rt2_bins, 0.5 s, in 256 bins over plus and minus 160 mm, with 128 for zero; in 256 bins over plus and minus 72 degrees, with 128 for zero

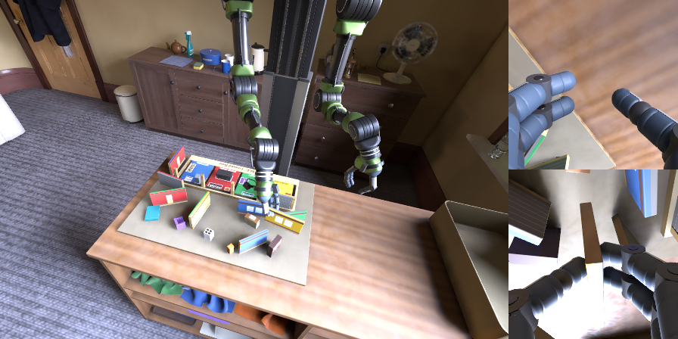R 604 116 141, -2 34 -94, -100 7 5, 7, tips 0 -12 145, 12 12 147, -12 12 147. L 435 396 205, 0 0 -100, 56 83 0, 30, tips 0 24 145, 12 -23 147, -12 -23 147. Base. Camera 1146 147 825, -72 -15 -68, -28 96 8

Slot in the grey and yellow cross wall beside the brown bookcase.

0 128 128 154 128 128 128 255 128 128 128 128 128 128 128 128 128 128 128 128 128 128 128 194 128 128 128 128 128 128 128 128 128 128 128 128
